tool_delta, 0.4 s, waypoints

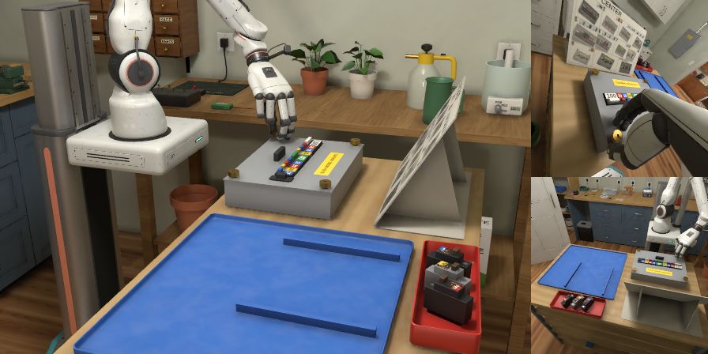R 29 503 1663, 0 100 0, 43 0 -90, 39, tips 22 36 177, 34 96 178, 9 97 178, -14 57 94, -30 56 85. Base. Camera 599, -1 36 93, 100 2 0

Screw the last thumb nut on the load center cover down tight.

R500500500500500500467t500511499i499486499m500488499r500500499l501500499 B500500500
